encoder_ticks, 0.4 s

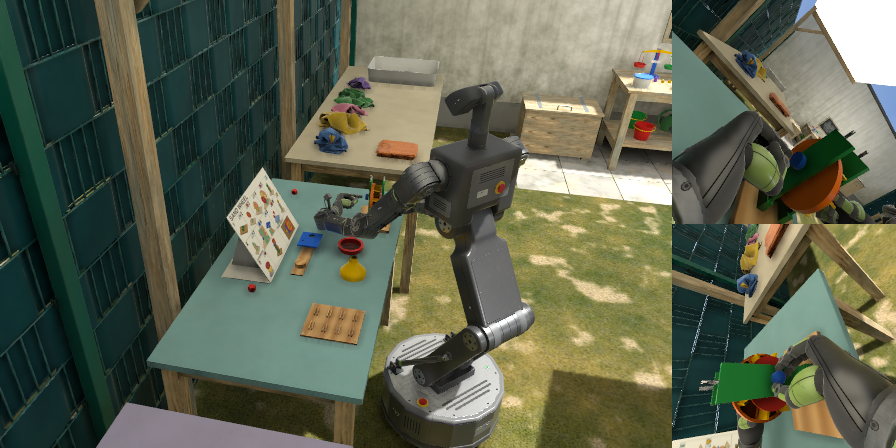R joints 31 28 -84 108 141 66 22, 459 8 113, 68 73 0, 63 -59 -50, 14, tips 15 32 124, 24 62 125, 6 60 125, -10 43 57, -21 41 52. L joints 33 16 -18 41 -56 73 158, 538 99 111, -29 -96 4, -96 29 -6, 0, tips 21 -44 80, 17 -48 125, 6 -44 75, -10 -40 67, -22 -38 60. Torso joints 464. Base. Camera -1195 1392 1282, 71 -48 -52, -55 -84 2
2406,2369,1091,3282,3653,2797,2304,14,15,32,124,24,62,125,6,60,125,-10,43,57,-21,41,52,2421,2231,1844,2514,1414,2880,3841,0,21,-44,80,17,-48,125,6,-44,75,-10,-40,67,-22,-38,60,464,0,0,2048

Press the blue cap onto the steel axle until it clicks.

2406,2369,1091,3282,3653,2797,2304,0,15,40,122,23,59,124,6,57,124,-10,43,57,-21,42,52,2388,2233,1843,2576,1412,2847,3859,0,21,-44,80,17,-48,125,6,-43,75,-10,-40,67,-23,-38,61,464,0,0,2048
